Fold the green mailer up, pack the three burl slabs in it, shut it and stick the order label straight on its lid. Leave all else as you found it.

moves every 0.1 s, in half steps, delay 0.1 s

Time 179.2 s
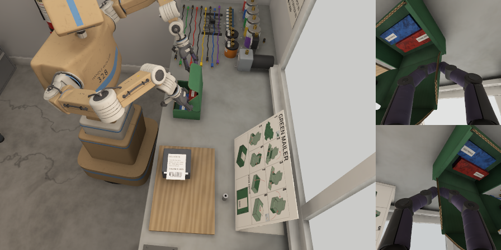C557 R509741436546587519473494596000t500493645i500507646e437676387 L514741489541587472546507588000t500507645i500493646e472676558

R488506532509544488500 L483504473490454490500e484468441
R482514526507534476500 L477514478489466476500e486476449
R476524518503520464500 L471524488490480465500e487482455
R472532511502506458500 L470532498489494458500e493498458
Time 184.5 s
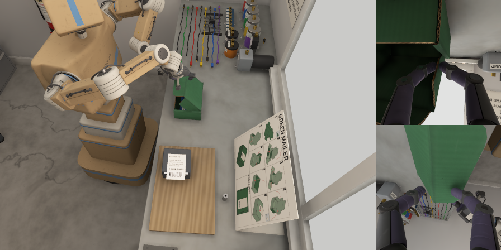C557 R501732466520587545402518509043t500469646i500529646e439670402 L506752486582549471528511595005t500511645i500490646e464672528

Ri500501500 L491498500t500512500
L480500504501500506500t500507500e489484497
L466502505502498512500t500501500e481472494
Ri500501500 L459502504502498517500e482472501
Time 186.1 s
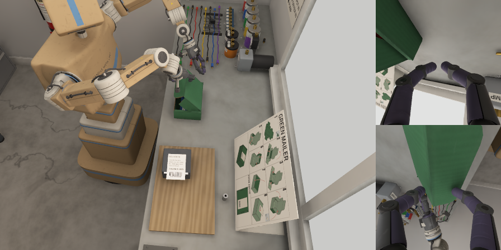C557 R501733466522587545402519510045t500469646i500531647e439670400 L531756503545576454538531587006t500512646i500490647e470682580

Ri500499499 L543520420482516505500t500495500i500505500
L511518399485512506500t500498499i500503499
L491516398489508506500t500494497i500508496
Ri500499500 L478516409492504507500t500491496i500513494
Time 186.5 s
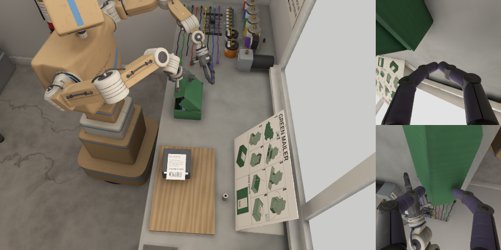C557 R501733466522587545402519510045t500469646i500531646e439670401 L539760486536572440545543578000t500508646i500493647e475691569

L472512431496502509500t500496499i500506498
Ri500499500 L468506463497502511500
L466500484499500510500i500505498e500494487
L476500497499500507500t500497498i500505498e499492494
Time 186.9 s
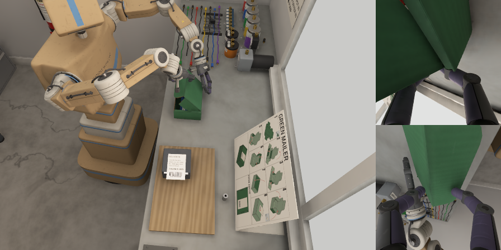C557 R501733466522587545402519510045t500469646i500530646e439670401 L534763474529572438543548576000t500507646i500494647e477695560

Le500498491
hold
hold
hold
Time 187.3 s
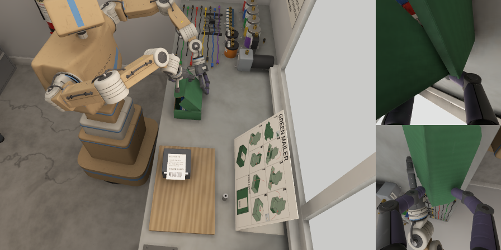C557 R501733466522587545402519510044t500469646i500530646e439671401 L532763474528573438542549576000t500507646i500494647e477694559

Lt500497499i500504498
Ri500499501
R499500498
hold
hold
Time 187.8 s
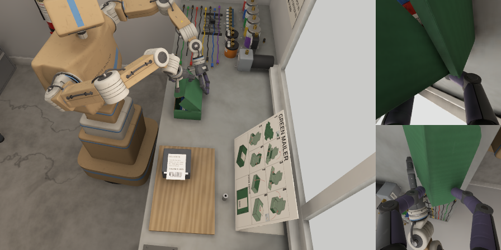C557 R501733466522587545402519510044t500469646i500530647e439671401 L532763474528573438542549576000t500507646i500494647e477693560

Lt500498498
hold
R500508500499500507500
R505524497500496521500
R505536497502496520500i500500499 Lt500497499
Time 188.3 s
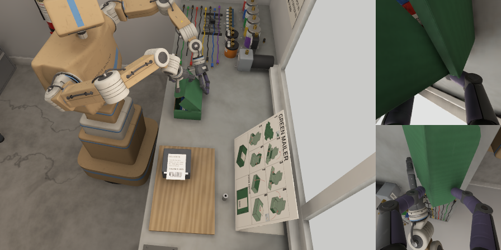C557 R502734466520587545402517510044t500469646i500529647e440671402 L532763474528573438542549576000t500508645i500494646e477693560

R502542499500496504500
R495544498499498485500
R490544499498500471500t500501500
R486544499499500464500
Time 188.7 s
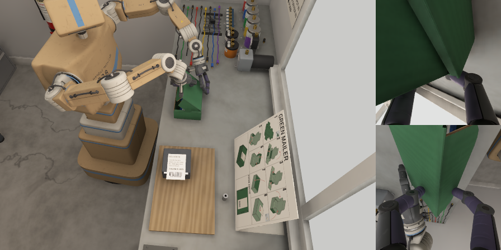C557 R502743465517588545401516507047t500469646i500532646e442677400 L532763474528573438542549576000t500508645i500494646e477693560

R484542500498500462500t500504499i500492499
R480536502t500506499i500490498
R480528502501500502500t500505499
R479522502502500524500
